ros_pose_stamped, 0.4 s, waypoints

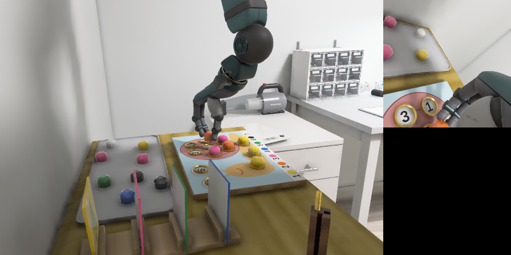R 336 -262 855, 1 -1 -100, 69 -72 2, 20, tips 16 27 124, 21 62 125, 3 62 125. Camera 323 413 1085, 7 -95 -30, -100 -7 -4
pose: {position: {x: 0.3360, y: -0.2624, z: 0.8547}, orientation: {x: 0.927, y: 0.374, z: 0.005, w: 0.008}}
gripper: {position: 0.0199}
thumb: {thumb_x: 0.0160, thumb_y: 0.0271, thumb_z: 0.1241}
index: {index_x: 0.0209, index_y: 0.0624, index_z: 0.1249}
middle: {middle_x: 0.0035, middle_y: 0.0615, middle_z: 0.1253}

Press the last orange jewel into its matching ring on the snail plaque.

pose: {position: {x: 0.3343, y: -0.2640, z: 0.8535}, orientation: {x: 0.928, y: 0.372, z: 0.002, w: 0.007}}
gripper: {position: 0.0048}
thumb: {thumb_x: 0.0155, thumb_y: 0.0357, thumb_z: 0.1221}
index: {index_x: 0.0205, index_y: 0.0586, index_z: 0.1237}
middle: {middle_x: 0.0042, middle_y: 0.0559, middle_z: 0.1233}
